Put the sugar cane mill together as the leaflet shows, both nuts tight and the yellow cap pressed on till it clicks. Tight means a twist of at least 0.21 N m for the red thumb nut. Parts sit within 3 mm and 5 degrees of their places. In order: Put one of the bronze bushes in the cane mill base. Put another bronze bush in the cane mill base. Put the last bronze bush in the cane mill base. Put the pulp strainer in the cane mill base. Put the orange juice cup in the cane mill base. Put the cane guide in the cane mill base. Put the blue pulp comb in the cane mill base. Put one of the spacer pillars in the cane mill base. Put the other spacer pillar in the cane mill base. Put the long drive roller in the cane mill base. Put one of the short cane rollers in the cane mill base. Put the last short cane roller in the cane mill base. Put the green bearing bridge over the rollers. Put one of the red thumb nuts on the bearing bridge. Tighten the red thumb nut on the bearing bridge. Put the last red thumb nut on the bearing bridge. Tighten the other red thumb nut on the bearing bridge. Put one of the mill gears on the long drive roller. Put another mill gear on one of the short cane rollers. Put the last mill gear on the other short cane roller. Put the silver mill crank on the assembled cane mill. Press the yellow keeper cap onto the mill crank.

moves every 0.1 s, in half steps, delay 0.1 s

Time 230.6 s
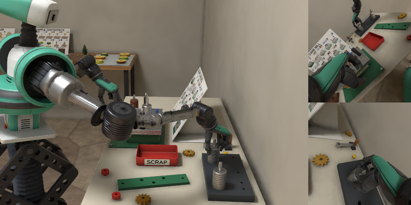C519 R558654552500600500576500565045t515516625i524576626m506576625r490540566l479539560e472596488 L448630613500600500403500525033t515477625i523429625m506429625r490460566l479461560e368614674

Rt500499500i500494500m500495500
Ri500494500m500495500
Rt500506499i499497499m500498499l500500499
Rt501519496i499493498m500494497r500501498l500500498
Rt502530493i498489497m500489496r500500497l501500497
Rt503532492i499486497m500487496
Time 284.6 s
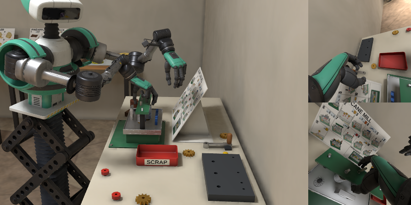C519 R487631633501600501600499496067t515506624i524588625m506587625r490540563l478540556e438588550 L520600604500600500442500582033t515477625i523429625m506429625r490460566l479461560e475596689

Rr500500502l501500502
R497492500e501490498
R497478500
R500460500l500499501
R500444500
R500434500
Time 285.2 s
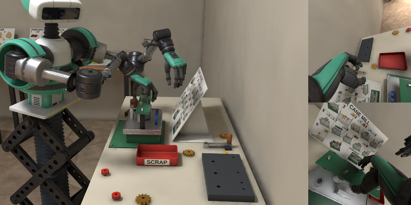C519 R487626633501600501600499496067t515506624i524588625m506587625r490540566l479539559e439585550 L520600604500600500442500582033t515477625i523429625m506429625r490460566l479461560e475596689

R499428502
R499444502
R499470502
hold
hold
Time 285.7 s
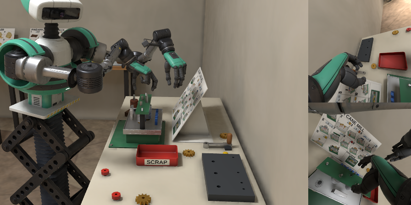C519 R487614633501600501600499496067t515506624i524588625m506587625r490540566l478539559e440580551 L520600604500600500442500582033t515477625i523429625m506429625r490460566l479461560e475596689

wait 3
R500500500
hold
hold
R489486460e489490460 Lt500505500i500494500m500494500
R479472418e477488421 Lt500509500i500491500m500491500
R472462392e465488401
R469464389
R469462392
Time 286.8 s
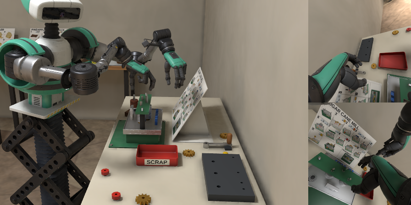C519 R484610621502600501600499496067t515506624i524588625m506587625r490540566l478539559e436578540 L520601604500600500442500582048t515484625i523422625m507422625r490460566l479461560e475596689

R470462395
R470462395
R471462393499502502500e431488420 L494504498
R471464391e424486425 L467526481500506500500
R469462392e419486431 L436550461500512500500
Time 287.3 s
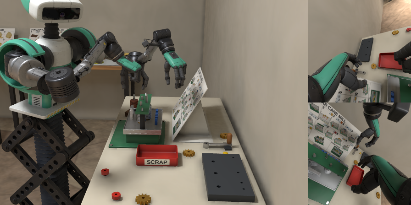C519 R476601595501600501600499496067t515506624i524588625m506587625r490540566l478539559e421577518 L520601604500600500442500582051t515486625i523421625m507421625r490460566l479461560e475596689

R468464394497500503500e415492436 L417566450500516500500
R470462395e412490443 L414566447500518500500
R472464395e408490451 L414568447500518500500
R475466402 L415568449500516500500
R481478435 L415568449500516500500
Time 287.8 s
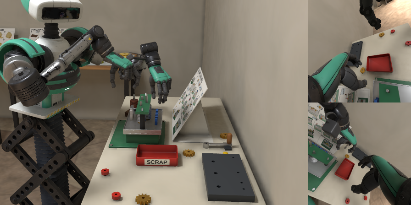C519 R469592568501600500600499495067t515506624i524588625m506587625r490540566l478539559e399575503 L501615593500600500453500588051t515486625i523421625m506421625r490460566l479461560e472605688

L415568449500518500500
R498498499 L416568452502518501500
L417566450499516502500
L415566449499516502500
L414568447499516502500
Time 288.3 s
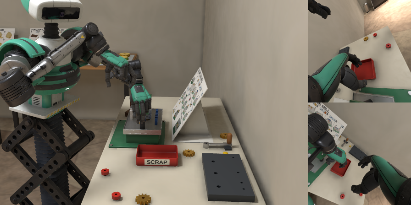C519 R466589560500600500600500495067t515506624i524588625m506587625r490540566l478539559e392574500 L480633580500600500466500594051t515486625i523421625m506421625r490460566l479461560e467614682

L414568447500516500500
R500500500 L415566449500516500500
L422562447500516500500
L432556441498514499500
L450544425498512499500
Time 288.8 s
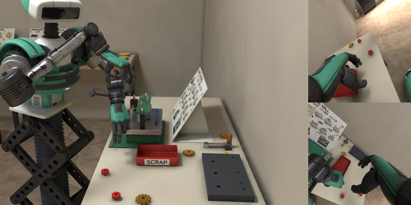C519 R466589560500600500600500495067t515506624i524588625m506587625r490540566l478539559e392574500 L459649567500600501480499598051t515486625i523421625m506421625r490460566l479461560e461622672

L469530412500508500500
L494516397
L509508394
L512516416497500500500
L509528448e492490460
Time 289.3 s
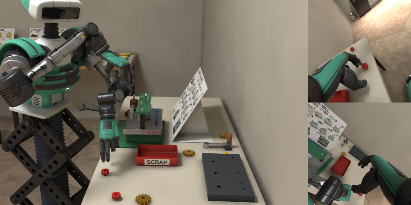C519 R466589560500600500600500495067t515506624i524588625m506587625r490540566l478539559e392574500 L452657545500600501486498599051t515486625i523421625m506421625r490460566l479461560e456622652

L506526477e500492484
L506512489e508490494
L503502497498500499500
hold
hold
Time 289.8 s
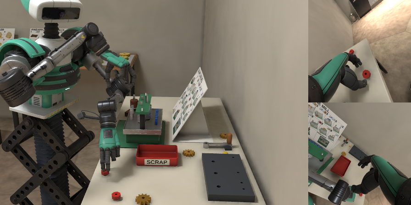C519 R466589560500600500600500495067t515506624i524588625m506587625r490540566l478539559e392574500 L453662538500600501486499599051t515486625i523421625m506421625r490460566l479461560e456620646

hold
hold
L495514503500490500500t500497500m500501500
R500500500 L492528506500480500500t500493499i500502500m500503499r500500499l500500499
L492538506500482500500t500497500m500502500r499500500l501500500
L497534503t500497500i500501500r499500500l501500500
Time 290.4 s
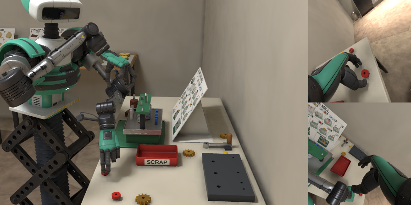C519 R467589560500600500600500495067t515506624i524588625m506587625r490540566l478539559e392574500 L453664538500600500480500598048t515483624i523421625m506421625r490460566l479461559e455621646

L500524500498498499500t500494500i500503500m500503500r500500499l500500499
Lt500501500i500502500m500501500r501500500l500500501
hold
Lr500500501l500500501
hold
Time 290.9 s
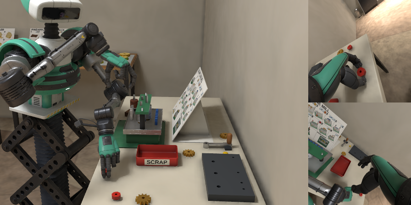C519 R467589560500600500600500495067t515506624i524588625m506587625r490540566l478539559e392574500 L453669539500600500476500597042t515481624i523424625m506424625r490460566l479461560e453623647

Lt500496500i500504500m500505500
hold
Lt500495500i500504500m500505500
Lt500496500i500504500m500505500
Lt500496500i500504500m500505500
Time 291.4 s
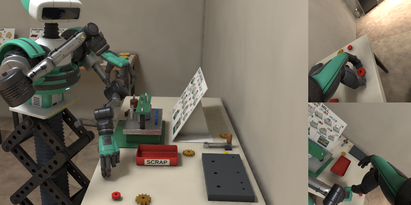C519 R466589560500600500600500495067t515506624i524588625m506587625r490540566l478539559e392574500 L453669539500600500476500597035t515478624i523428625m506429625r490460566l479461560e453623647

Lt500496500i500504500m500505500
Lt500496500i500504500m500505500
Lt500496500i500504500m500505500
Lt500501500i500501500m500500499
Lt500493499i500501500m500503499r500500499l500500499
Lt501486497i500504499m500505498r500500497l501500497
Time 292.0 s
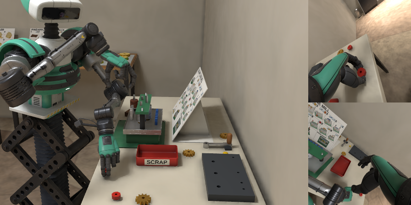C519 R466589560500600500600500495067t515506624i524588625m506587625r490540566l478539559e392574500 L453669539500600500476500597027t515475625i523433625m506435626r490460566l479461560e453623647

Lt501481495i499507498m499508497
Lt501483495r500500497
Lt501483495i499510498m499510497r500500497l501500497
hold
Lr500500497
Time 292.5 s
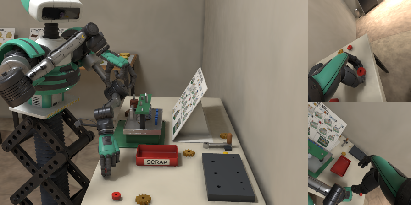C519 R466589560500600500600500495067t515506624i524588625m506587625r490540566l478539559e392574500 L453669539500600500476500597023t515472624i524433625m506435625r490460562l479461557e453623647

Lt502484495i498510497r500500497l500500498
R498500493 L500496503
R488500464500504500500 L505478512500496500500r500499497l500500498
R475498430500508500500 L513454529500494500500
R465498410500510500500 L528440554500488500500
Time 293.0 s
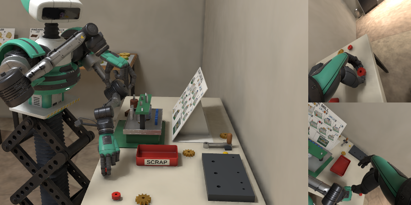C519 R466589558500600500600500494067t515506624i524588625m506587625r490540566l478539559e389574499 L453668539500600499476501597023t515473624i523434625m506436625r490460558l479461553e453623648

R464498406500510500500 L539436576499486502500m500507497r499499499l500499499
R465500407500510500500 L547434591500482503500
R470498413500510500500 L549434595502482501500e532486578
R479498444 L548434593502482501500r500498499l500499499
R491498477 L547434591502482501500
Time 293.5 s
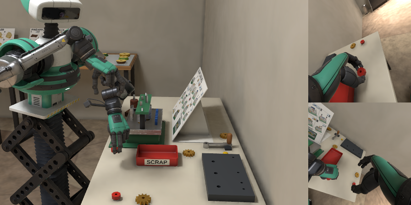C519 R457589535500600500599500486067t515506624i524588625m506587625r490540566l478539559e365572496 L462652557500600498463501593023t515473624i523434625m506436625r490459557l479460552e460622663

L546436592500482503500
L548436593502482501500
L548436593502482501500
L549432592502482501500
L547434591500482503500
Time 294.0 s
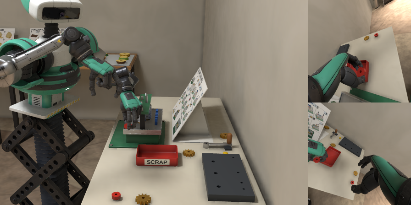C519 R456589532500600500599500485067t515506624i524588625m506587625r490540566l478539559e362572497 L474636580500600498450502586023t515473624i523434625m506436625r490457556l478459551e465618681

L547434591500482500500e507462570
L548434593500482500500
L546440589502482501500
L533472563500486503500
L519504536
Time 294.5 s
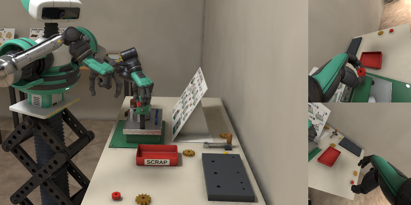C519 R456589532500600500599500485067t515506624i524588625m506587625r490540566l478539559e362572497 L486620602500600497437502577023t515473624i523434625m506436625r490457556l478459551e466609699

L509518515
L505512507
L502506504501498498500
L500502503
hold
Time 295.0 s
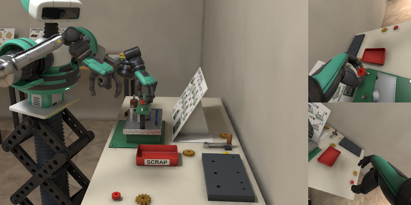C519 R456589532500600500599500485067t515506624i524588625m506587625r490540566l478539559e362572497 L489621607499600497434502575023t515473624i523434625m506436625r490457556l478459551e463609704

hold
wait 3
L497502497
L491504495501500498500
L488506493503500497500
L489506494
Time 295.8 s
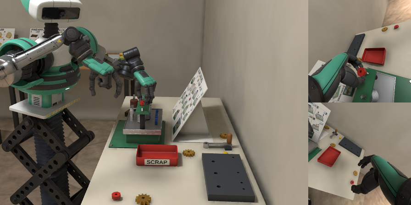C519 R456589532500600500599500485067t515506624i524588625m506587625r490540566l478539559e362572497 L488622606500600498434502575023t515473624i523434625m506436625r490457556l478459551e463609703

L494508495501500498500
L496510499
L500510500
L502508501
Lt503483495i498510497m501507497l500499500
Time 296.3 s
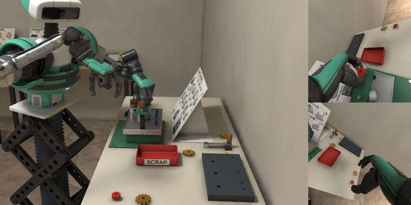C519 R456589532500600500599500485067t515506624i524588625m506587625r490540566l478539559e362572497 L487624606501600499434502575023t515473624i523434625m506436625r490457556l478459551e463610703

L500502500
hold
hold
L500500500
L500502500
L500506500
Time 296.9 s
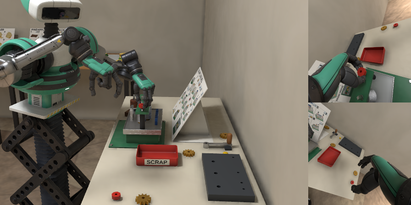C519 R456589532500600500599500485067t515506624i524588625m506587625r490540566l478539559e362572497 L487625606501600499434502575023t516473624i523434625m507436625r490457556l478458551e463610703

L500508500
L500510500
L500510500
L499508502
hold
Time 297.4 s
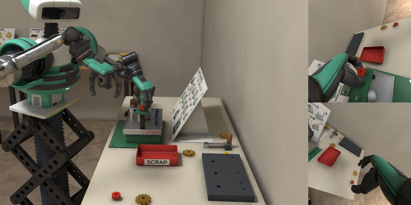C519 R456589532500600500599500485067t515506624i524588625m506587625r490540566l478539559e362572497 L487627606501600499434502575023t516473624i523434625m507437625r490457556l478458551e462611703

L498502499
hold
hold
L498502499500544500500
L498502499502588501500
L498502499499614502500
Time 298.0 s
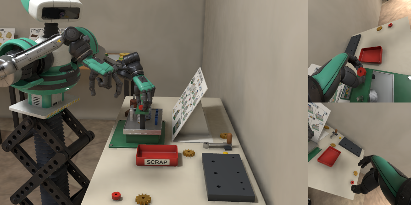C519 R456589532500600500599500485067t515506624i524588625m506587625r490540566l478539559e362572497 L487627606501600499448502585023t516473624i523434625m507436625r490457556l478458551e462610704

L498502499499616502500
L498502499499618502500
L498502499499618502500
L497500497499618502500t501483495m500506498
L497500497499618502500
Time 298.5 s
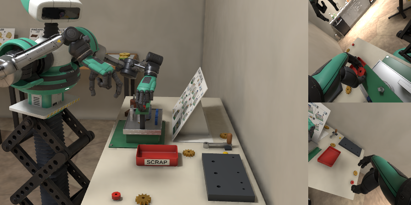C519 R456589532500600500599500485067t515506624i524588625m506587625r490540566l478539559e362572497 L487627605499600499542502591023t516473624i523434625m507436625r490457556l478458551e467606699

L496500499500618500500
L496500499500618500500e541448415
L496500499500616500500e544418427
L496500502502608501500e536406437
L499500502502570501500
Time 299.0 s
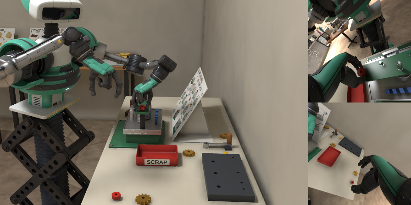C519 R456589532500600500599500485067t515506624i524588625m506587625r490540566l478539559e362572497 L486627605498600499599502513023t516473624i523434625m507437625r490457556l478458551e477597678

L499500502500530500500
Le504494498
hold
hold
hold
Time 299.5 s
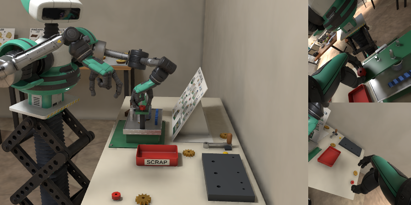C519 R456589532500600500599500485067t515506624i524588625m506587625r490540566l478539559e362572497 L486627605498600500600502491023t515473624i523434625m507437625r490457556l478458551e479589673

Lt500491498i500505499m500503499
Lt499500500i500501500m500501500
Lt500501500i500499500m500499500
Lt500501500i499498500m500498500
Lt500501500i500497500m500497500
Lt500502500i500497500m500497500
Lt500506500i500495500m500491500r500501504l501502502
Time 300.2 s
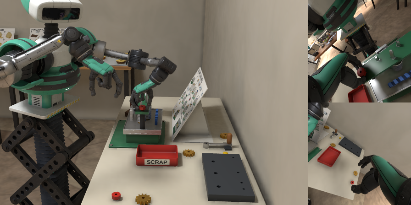C519 R456589532500600500599500485067t515506624i524588625m506587625r490540566l478539559e362572497 L486627605498600500600502491028t515476624i523432625m507434625r490457556l478458551e479589673

Lt500505500i501496500l500501503
Lt500503500m500495500r500502507l501502506
Ll500500504
Li500499500r500500503
Lr500500502l500500502
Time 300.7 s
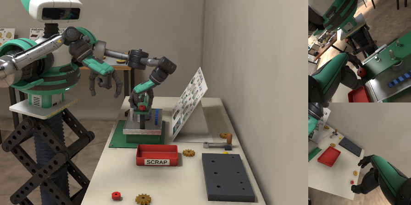C519 R456589532500600500599500485067t515506624i524588625m506587625r490540566l478539559e362572497 L486627605498600500600502491039t515481624i524427625m507426625r490459563l478460556e479589673

L500500500501478498500r500500502e501488521
L502500501501436498500r500501503e499488558
L500498503500400500500r500500502l501500501
L500500503499386502500r500501501
L500498503500384500500
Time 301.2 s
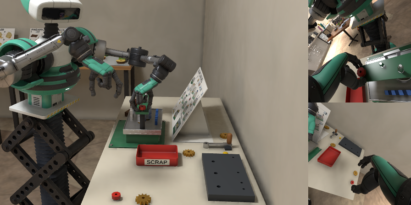C519 R456589532500600500599500485067t515506624i524588625m506587625r490540566l478539559e362572497 L486627605499600500593501537039t515481624i523426625m507427625r490459566l479460558e479588682

L502498501500384500500l500501501
L500498500500384500500
L499500502498386499500
L499500502498388499500
L500498503498392499500
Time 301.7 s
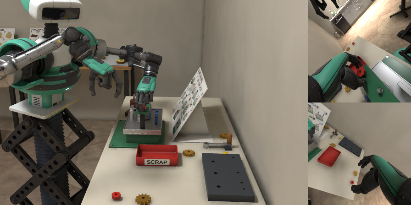C519 R456589532500600500599500485067t515506624i524588625m506587625r490540566l478539559e362572497 L487627605500600500521500598039t515481624i523426625m507427625r490460566l479461559e472588706

L499498502500394500500e487478528
L499498502500392500500
L500498500500390500500
L500500500501388498500
L501498498501386498500e535516428
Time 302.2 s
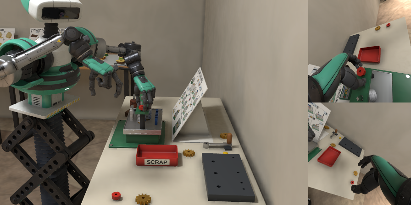C519 R456589532500600500599500485067t515506624i524588625m506587625r490540566l478539559e362572497 L487627606499600499435499576039t515481624i523426625m507427625r490460566l479461559e469585711

L501498498501386498500
L502498501503398497500
L499498502503436497500
hold
hold
